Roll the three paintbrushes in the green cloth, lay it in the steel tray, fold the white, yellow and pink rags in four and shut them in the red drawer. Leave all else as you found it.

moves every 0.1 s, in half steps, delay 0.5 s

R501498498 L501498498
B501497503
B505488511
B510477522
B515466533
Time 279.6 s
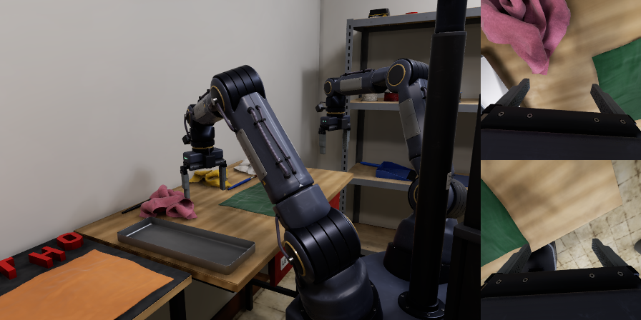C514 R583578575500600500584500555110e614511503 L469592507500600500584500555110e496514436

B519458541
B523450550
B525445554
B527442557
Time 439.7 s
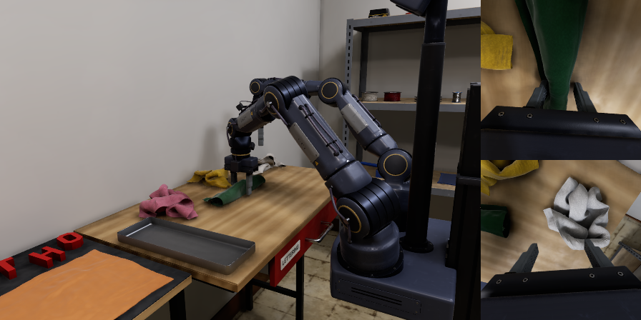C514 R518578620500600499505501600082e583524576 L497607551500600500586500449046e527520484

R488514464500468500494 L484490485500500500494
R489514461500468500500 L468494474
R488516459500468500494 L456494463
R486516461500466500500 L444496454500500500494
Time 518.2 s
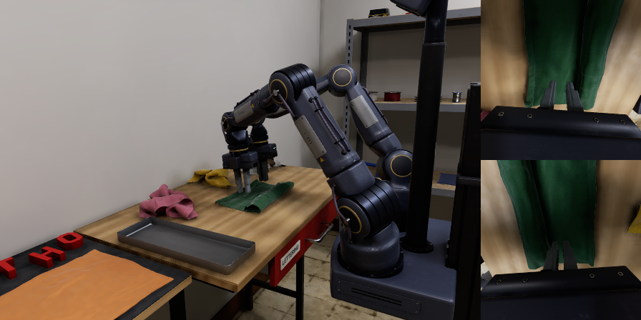C514 R517601562511599493415513551008e584513559 L500600532511599493585487449018e530513473

R502518499 L500520497
R502516499 L500516497
R502508499 L502508499
hold
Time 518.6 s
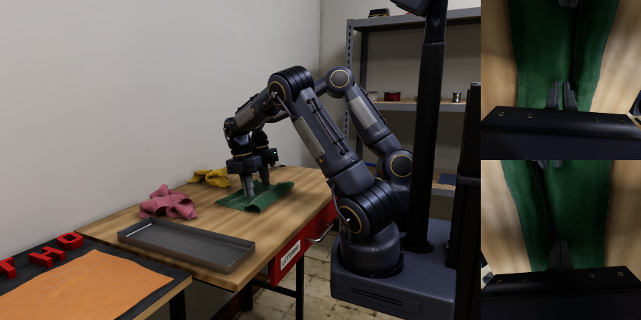C514 R519606559515598490416518551000e582515560 L503605532514599491584483449006e529514475

R502502499
hold
R502502499500500500509 L502502499500500500509
R503502498
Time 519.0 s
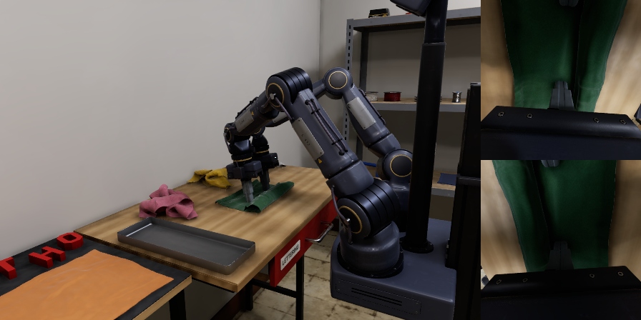C514 R519609559515598490416517551000e581515560 L503608532515599491584483449000e528515476

R503502498501500502515 L503502498501500502515
R503500498502500503500 L503502498502500503500
R503502498502500503509 L503502498502500503522
R503502498502500503500 L503504498502500503500
R503504498502500503508 L503504498501500504508
R503502498
R504502499501500502507 L503504498501500502508
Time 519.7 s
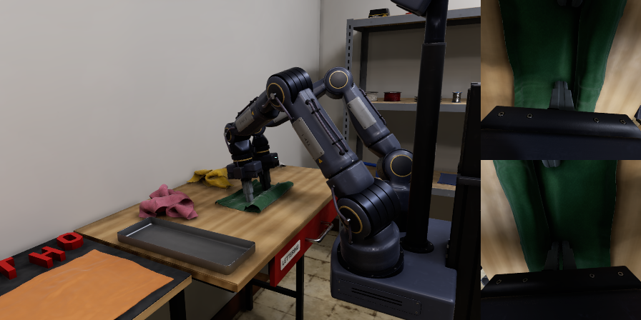C514 R519608559514599491416517551013e581515560 L503608532514599491584484449000e528515475

R504502499502500503500 L503502498502500503500
L502504496
R504502499501500502500 L502502496501500502500
hold
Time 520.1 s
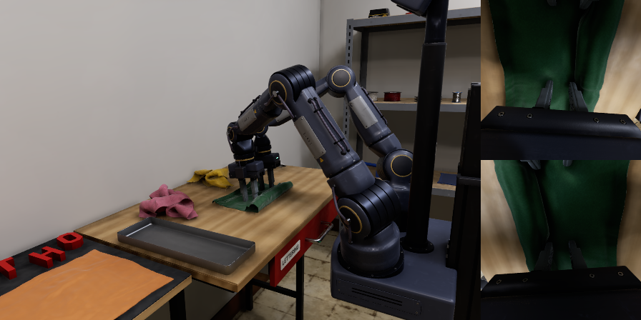C514 R520608558511599493415513551030e583514559 L504608532511599493585487449029e530514474

L503502498
hold
R502500499499502498497 L503500498499500498497
R502490499 L502490499
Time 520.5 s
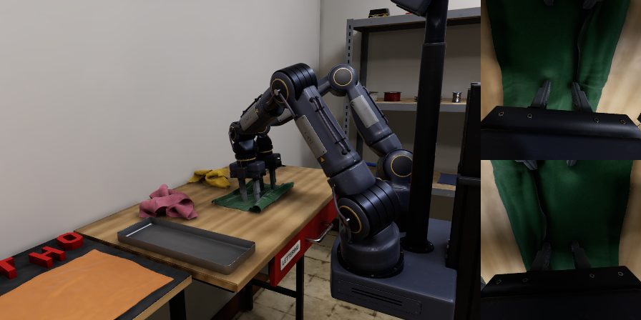C514 R520608558509599494415511551037e584513559 L504608531509599495585490449037e530513473

R502478499 L500480500500500500496
R500470500 L500472500
R496470505 L496472501
R489470518502498503500 L477470499500500503500
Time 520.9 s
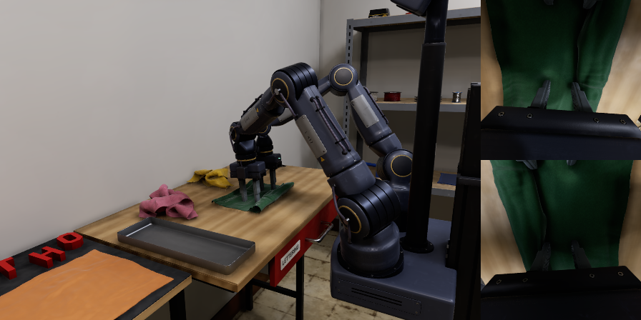C514 R520608558508599494415510552037e584513559 L504608531509599495585490449037e531512473

R482470533504500505495 L459470498502500506495
R477474546504500505500 L442474495505500506500
R472480557504500505500 L432478492504500505500
R474490553504500505500 L438488493504500505500
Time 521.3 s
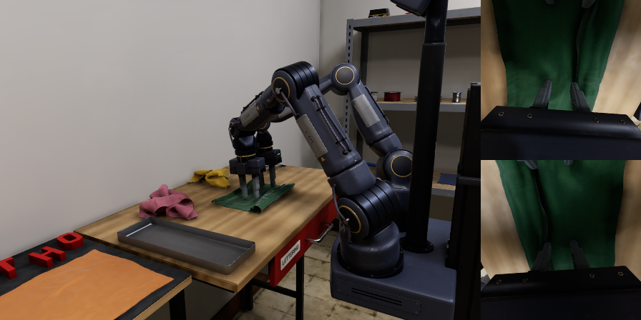C514 R520603559509599494415511552034e586512559 L504603532509599495585490448033e531512471

R480496544504500505500 L446496494504500505500
R483500537504500505500 L451500494502500506500
R483500537504500505496 L452500493501500504497
R484500536504500505500 L455502493502500503500
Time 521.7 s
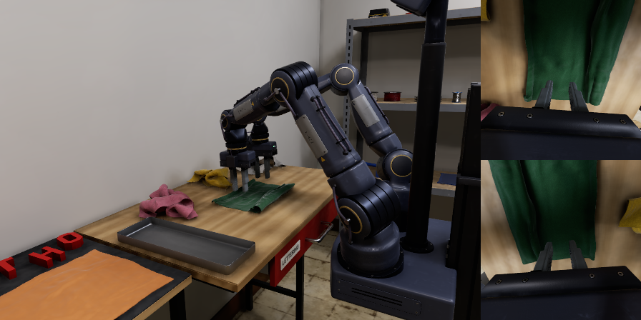C514 R515598567506600496415507552029e586512560 L494598531505600497585494448028e530512470

R488502531 L461502494504500505500
R495502516502500503500 L478500496
hold
L502498499
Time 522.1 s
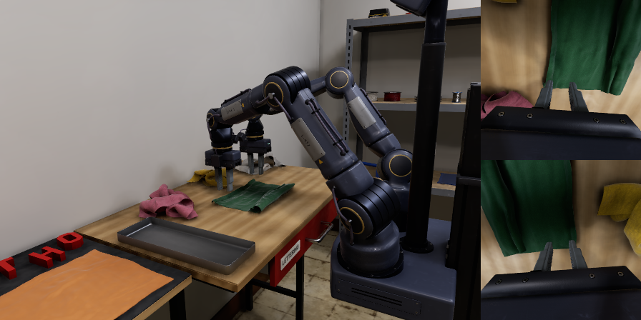C514 R510597578502600498415503552029e583516563 L480597530502600498586498448028e525515471

hold
hold
hold
R498516501 L498516504
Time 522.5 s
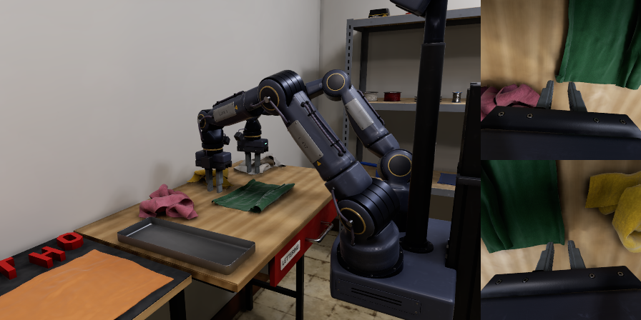C514 R508598582500600500415500552025e581517564 L474598529500600500586500448025e523516471

R497534502 L496534508
R495540504 L494540509e491516521
R498532501 L496532505
R500524500 L498524501
R502520499 L500518497
R502514499 L502514499
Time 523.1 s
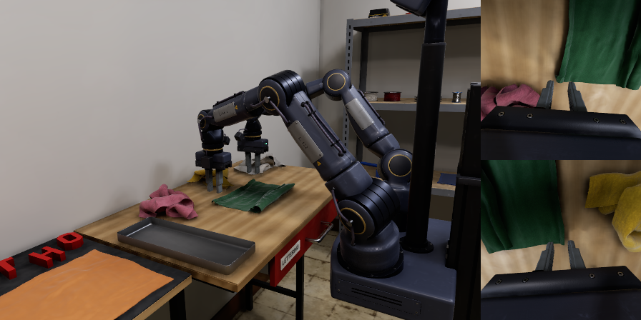C514 R508599582500600500415500552025e581517565 L474599529499600500586500448025e523517471

R502510499 L502510499
hold
L502500499
R502502499500500500495 L502500499500500500494
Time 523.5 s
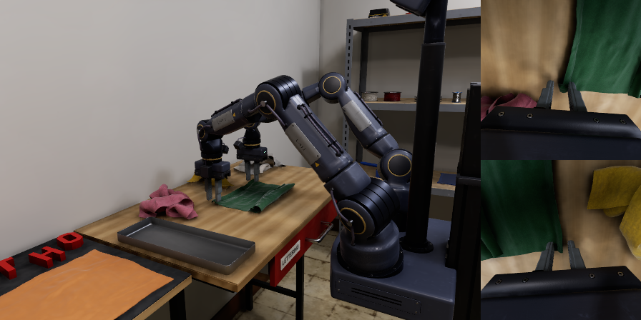C514 R507607583500600500415500552025e579520566 L473606531500600500586500448025e521520475

hold
hold
hold
hold
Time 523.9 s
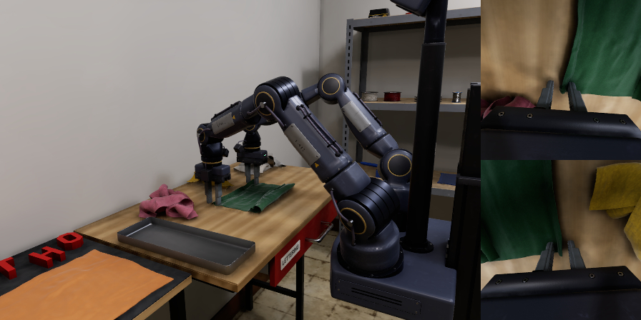C514 R507609583500600500415500552025e578520566 L473609531500600500586500448025e520520475

hold
R500500500500500500494 L500500500500500500495
hold
L502500499
hold
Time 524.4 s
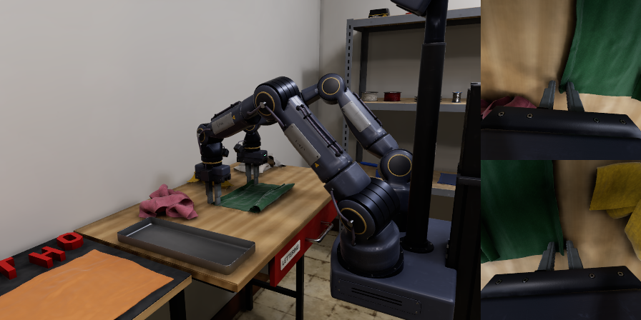C514 R507609583500600500415500552020e578520566 L473609531500600500586500448019e520520475

R502502499500500500495 L502500499500500500495
hold
R502500499498500501497 L502500499501500502497
hold
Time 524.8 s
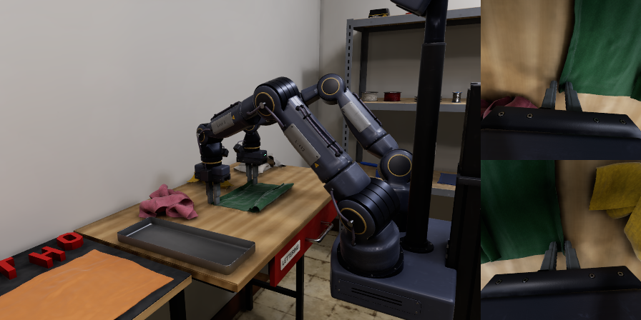C514 R507609583500600500415500552014e578520566 L473609531500600500586500448015e520520475

R503502500501500502497
hold
L500500500500500500497
R502502499500500500504
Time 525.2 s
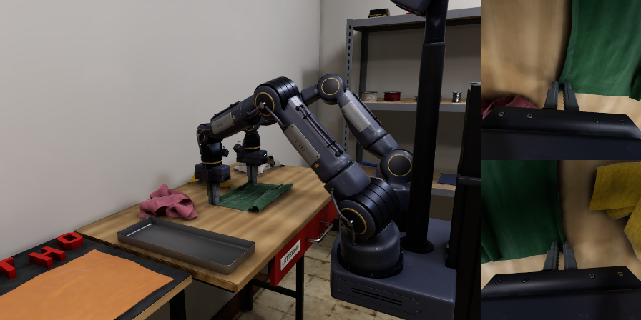C514 R507609583500600499415501552002e578521566 L473609531500600500586500448005e520520475

hold
L502500499
hold
L502500499500500500504
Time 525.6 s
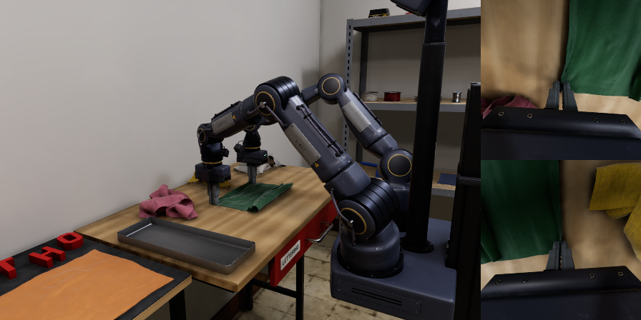C514 R507609583500600500415500552002e578520566 L473609531500600500586500448003e520520475

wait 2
R504484499501500502500 L503484498501500502500
R506466501502500503500 L504466495502500503500
R509458499502500503500 L507458492504500505500
R509458496502500503500 L509460491504500505500
R511460495504500505500 L513462491502500506500
R514462492505500506500 L515462489502500506500
R519464489505500506500 L518462487504500505500
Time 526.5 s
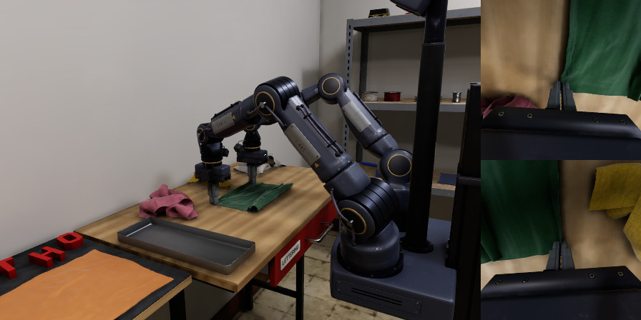C514 R507608583499600500415500552002e579520566 L473608531500600500586500448003e521520475

R521462487505500506500 L521462487505500506500
R525464487505500506500 L524466485503500508500
R528468484503500508500 L527468483503500508500
R531472482503500508500 L529470482505500506500
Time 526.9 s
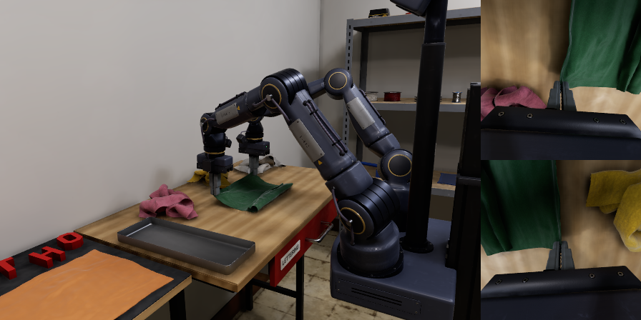C514 R509599582496600502415496552002e584515564 L475599529496600503586505449003e525515470

R532472479505500506500 L532472479505500506500
R536474478505500506500 L536474478504500509500
R538476477506500508500 L540476476504500509500
R541480475506500508500 L541482475505500506500
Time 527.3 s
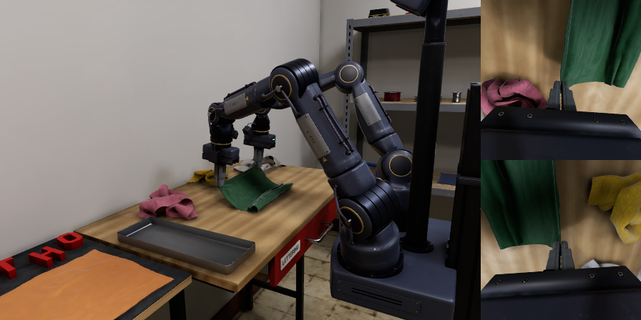C514 R513591580491599505415490552002e592510562 L479591527491599505585511449003e530510464

R543486474506500508500 L542488472505500506500
R544494473503500508500 L544494473504500509500
R546500474504500509500 L546500474504500509500
R546506474506500508500 L544506473504500509500
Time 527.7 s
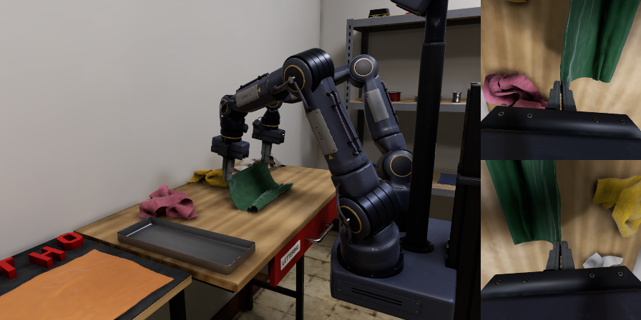C514 R520586576486599508416484551002e603506560 L486586522485599509584517449003e537505455

R546508471506500508500 L546508471506500508500
R544510473506500508500 L544510473506500508500
R541512475507500510500 L541512475504500509500
R535516480504500509500 L535516480504500509500
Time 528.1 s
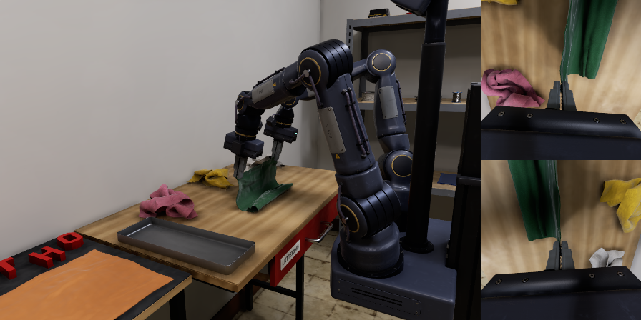C514 R529583570479597512417476550002e616502557 L495583517479597512583524450003e544502445

R530520480504500509500 L530520480506500508500
R529526482506500508500 L529526482507500510500
R527528483507500510500 L527528483505502511500
R522530486506500508500 L522530486504502509500
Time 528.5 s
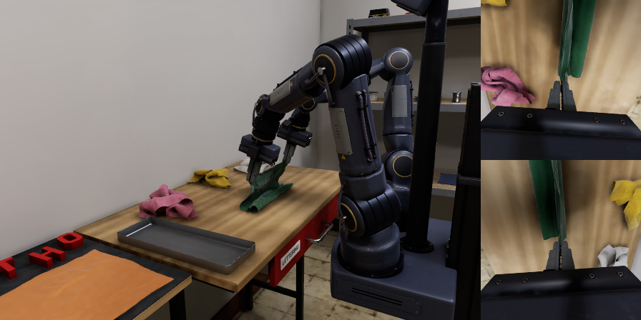C514 R539585564473595516419469549002e628502555 L505585511473595516581532451003e549501434

R519530489504500509500 L519532489506500508500
R514532492505500511500 L516532491506500508500
R512532493507500510500 L513530491505500511500
R511530495507500510500 L510530493505500511500
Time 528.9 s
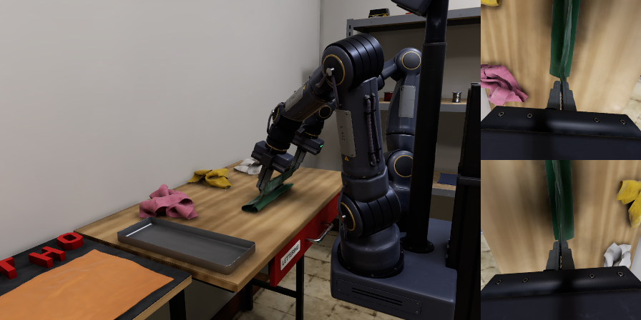C514 R545590560467592520421461548002e636502555 L511590507466592521579540453003e552501428

R509528496506500508500 L506530495504500509500
R506518498504500505500 L505518496504500505500
R503506498
hold
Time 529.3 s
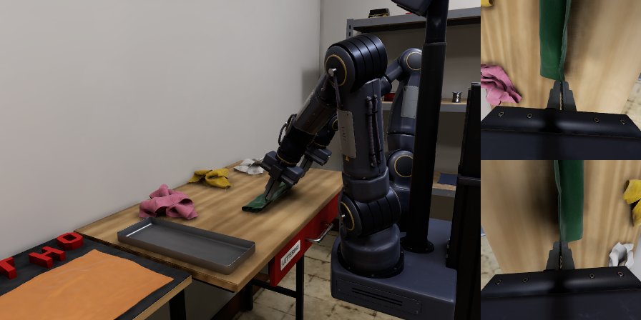C514 R549596558460588524425453546002e638503555 L516596505460588525576547454003e552501427

hold
hold
hold
hold
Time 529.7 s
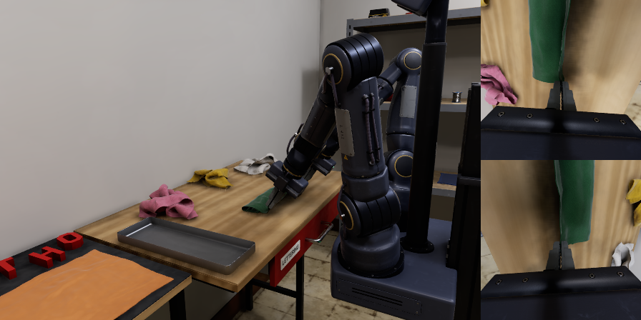C514 R551602557455585527427447544002e636502555 L517602504455585528572553456003e552501430

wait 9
R508502497498500497500 L508502494499500498500
R514504492495500494500 L516506491496500495500
R517506490495500494500 L517506490494500492500
R515506489495500494500 L513506491494500492500
R511506492497500492500 L511506492495500494500
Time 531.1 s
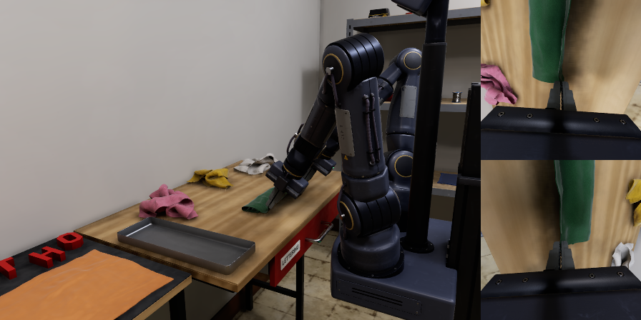C514 R551602557455585527427447544002e636502555 L517602504455585528573553456003e552501429

R511506495498500494500 L512506493496500495500
R511508495498500497500 L511508495
R511506495498500497500 L508508494498500497500
R508506494498500497500 L508508494498500497500
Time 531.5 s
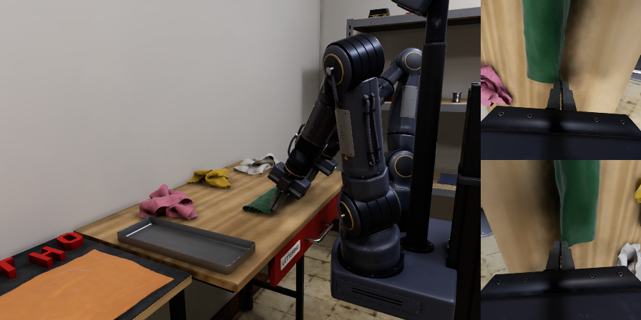C514 R554603555458588525425452546002e637502555 L520603502459587525575548454003e552501429

R506506495498500497500 L506506495498500497500
hold
hold
R502500499
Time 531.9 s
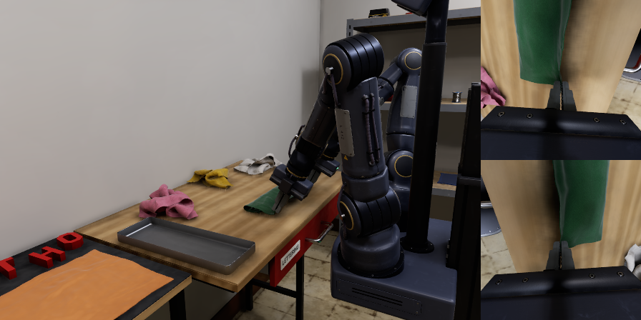C514 R556605554462590523423456547002e636502555 L522605501461589523576545453003e552501429

hold
hold
R500502500 L502502499
R500504500500500500516 L502506499500500500516
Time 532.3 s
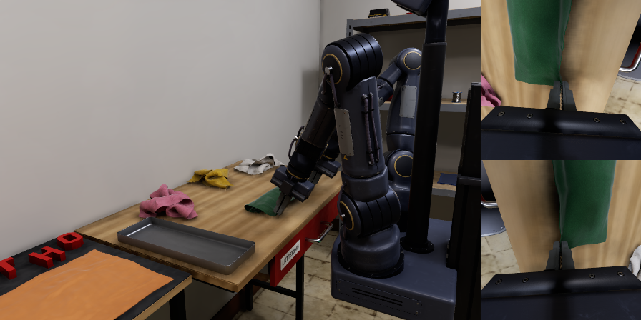C514 R557606553464591521423458547002e636502555 L523606500463590522577543453003e551501430

hold
R502500499
hold
hold
hold
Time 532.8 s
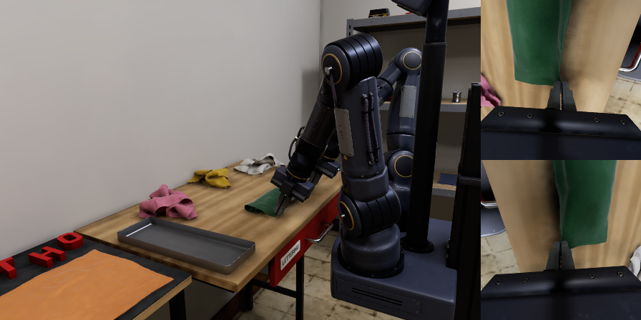C514 R557607553464591521423458547002e635502555 L523607500463590522577543453003e551501430

hold
hold
R509486496500500497500 L508486494498500497503
R514472492498500494504 L515472489498500494504
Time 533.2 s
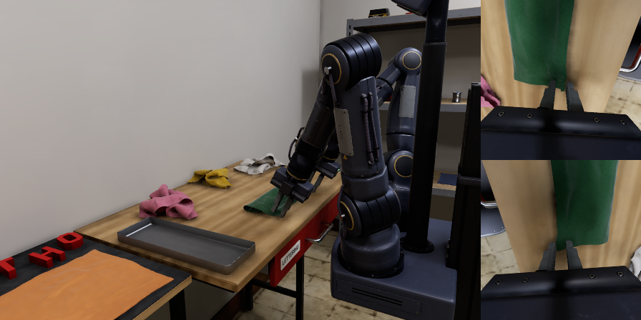C514 R557607553464591521423458547018e635502555 L523607500463590522577543453018e551501431

R513466491495500494500 L514466492498500494500
R509468496495502494509 L509470499495500494515
R503468508491514494500 L501470512493500490500
R496468522488526494512 L499470526492500486514
R493468542487530492500 L497472544491500484500
R491468556485530493505 L495472558491500484511
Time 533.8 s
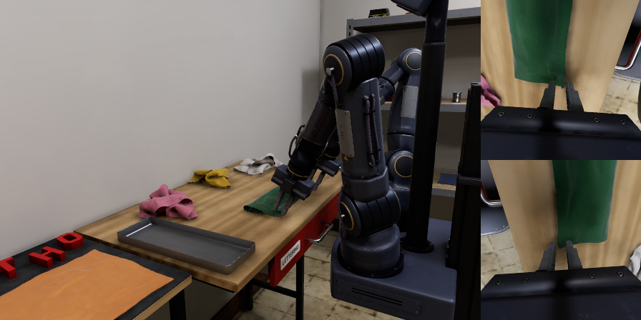C514 R558604553466592521422460547018e639503555 L524604499465591521578541453019e552501427

R491470566485530493500 L496480565491500484500
R489470573485532493504 L497486564491500484505e486496579
R489474573485532493500 L500492557491500487500
R489480567487530492500 L499496550493500490506
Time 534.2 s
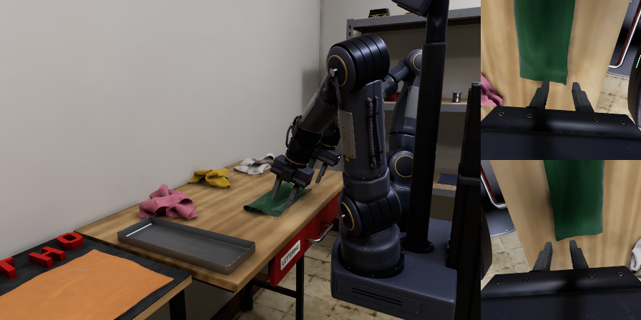C514 R559597554472594518425467557031e643504554 L525598502472595517581533451045e552502426

R492486563491530494500 L500502547496500491500
R492490558495528496500 L500504544496500491505
R491490556495528496500 L501504546496500491500
R491492556495528496500 L501508546496500491506
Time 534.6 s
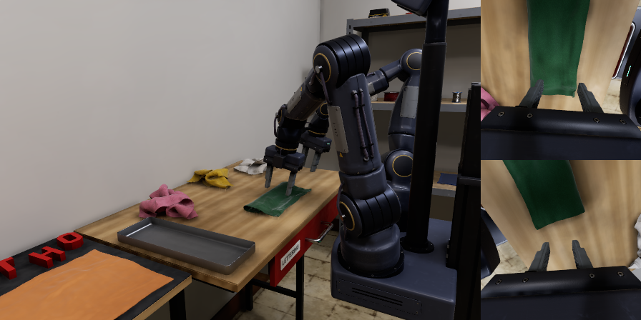C514 R556591568480597512439478576040e640503554 L524593515484598510584519449061e549500441

R494492556496526495500 L502512543495500489500
R494492556496526495500 L503514538494500492500
R492494558495528496500e454504509 L502510523496500495500
R491494556495528496500
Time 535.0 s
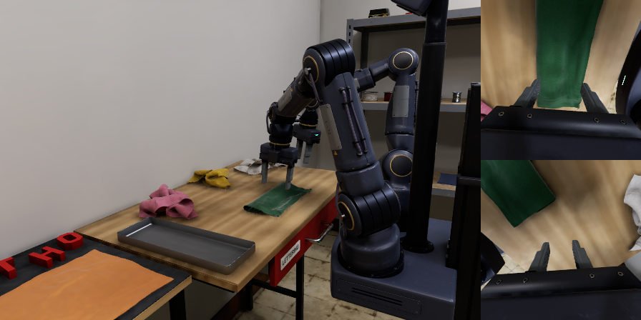C514 R554587582487599508457487590040e632502556 L524593526492600505585510448072e546501454

R491492556496528495500
R494494556496528495500 L502498499
R494496556495526496500
R493498555495526496500
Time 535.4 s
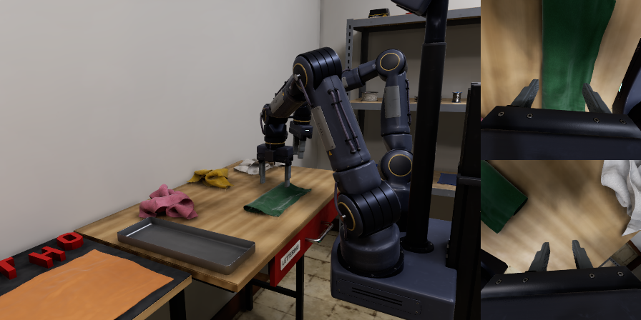C514 R552586595492600506476492597040e624503559 L524596536499600500585501448078e542505466

R493498555496528498500
R493498552498526497500
R498498534498516497500
R499498508
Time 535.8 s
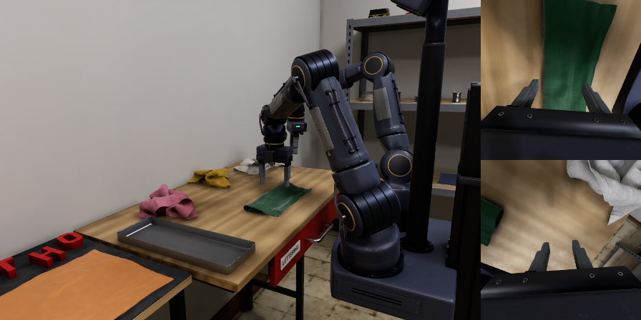C514 R550585608497600503498496600040e614504562 L524596537500600500585500448078e542506468

hold
hold
hold
hold
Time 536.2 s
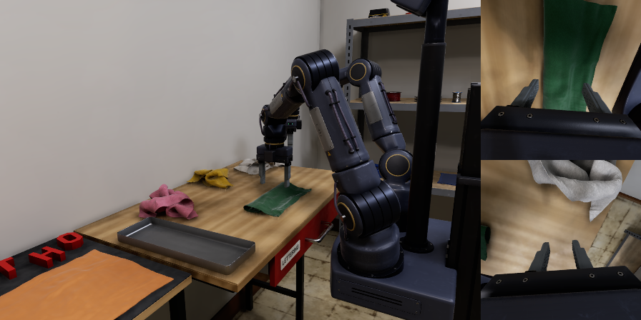C514 R549585622500600500519500598040e603509568 L524596537500600500585500448078e542506468

L494512499
L491526501
L493530500
L494526499
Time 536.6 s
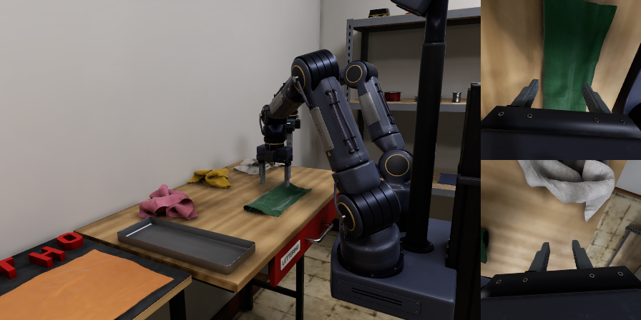C514 R549585622500600499520501598040e603509568 L524596537500600500585500448078e542506468

L497524500
L499522498
L500520497
L502518499
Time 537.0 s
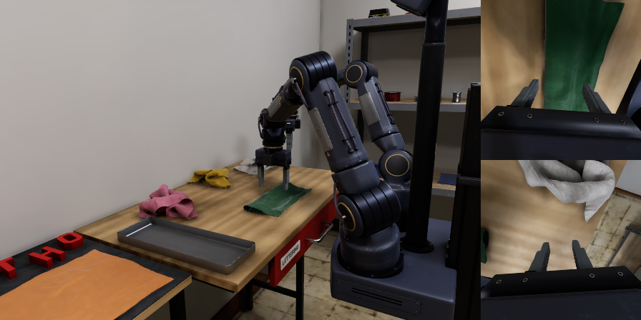C514 R549585622500600499520500598040e603509568 L523600538500600500585500448078e541506469

L502514499
L500508497500498500494
L502502496
L505500496
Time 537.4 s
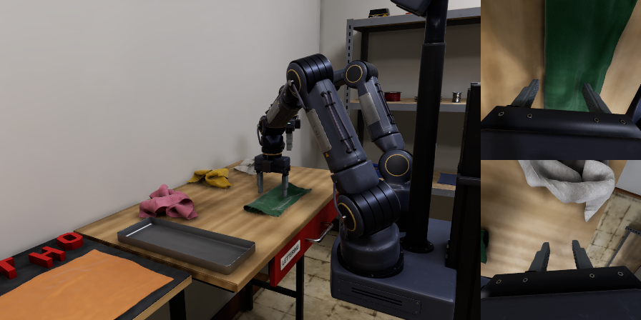C514 R549585622500600499520500598040e603509568 L522606538500600500585500448078e540508472

hold
L503498498
L503498498500502500494
hold
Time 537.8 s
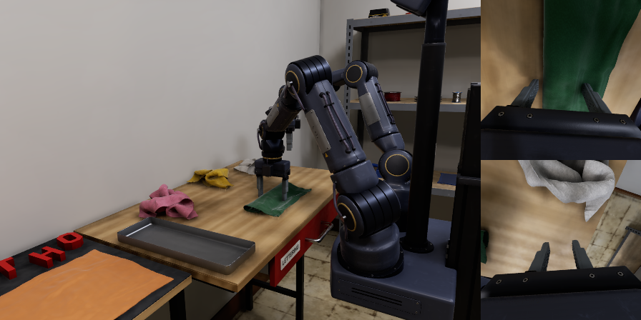C514 R549585622500600499520500598040e603509568 L522608538500600500586500449078e539508473

L500498497500500500494
hold
L500500497502500499494
hold
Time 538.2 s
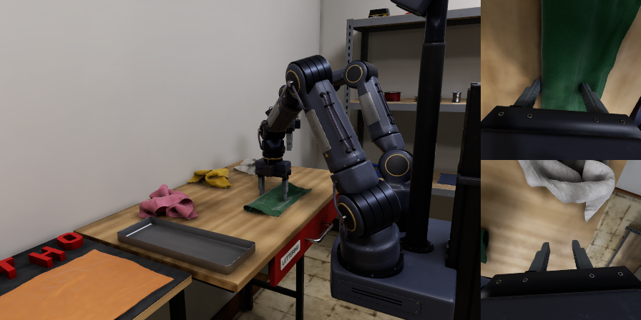C514 R549585622500600499520500598040e603509568 L523609537500600500586500449067e540508473

L500498497500500500494
hold
L500498500501500502494
hold
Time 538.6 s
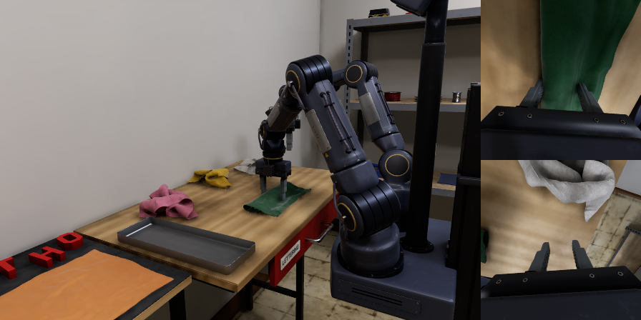C514 R549585622500600499520500598040e603509568 L523608537500600500586500448055e540508473

L500500497500500500494
hold
L500500497500500500494
L502498499
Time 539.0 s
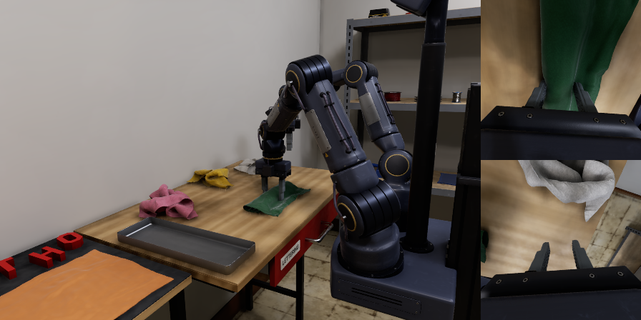C514 R549585622500600499520500598040e603509568 L523608537500600500585500448043e539508473

L502498499500500500494
hold
L500500497500500500494
hold
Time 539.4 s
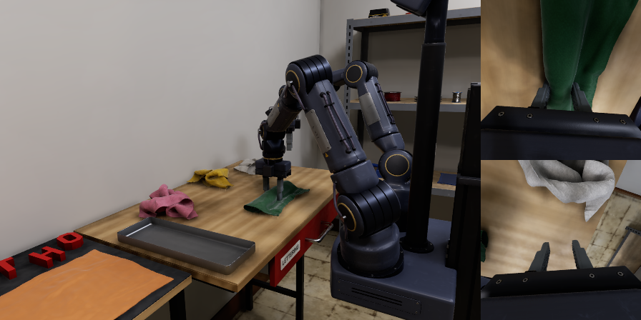C514 R549585622500600499520500598040e603509568 L523609537500600500585500448031e539508473

L500500497500500500494
hold
L502502499500500500494
hold
